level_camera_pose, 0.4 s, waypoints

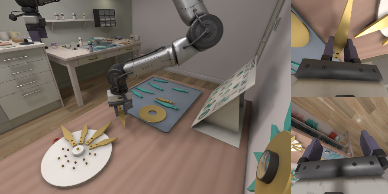R -576 132 832, 0 100 0, -23 0 97, 94. L -102 382 507, 0 100 1, -96 0 -30, 27. Base. Camera 451, 1 52 86, 100 -2 0
R356533458500600500477500597094 L475595377500600501404500470027 B500500500

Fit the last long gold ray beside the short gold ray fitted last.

L467597344500600500452500413000
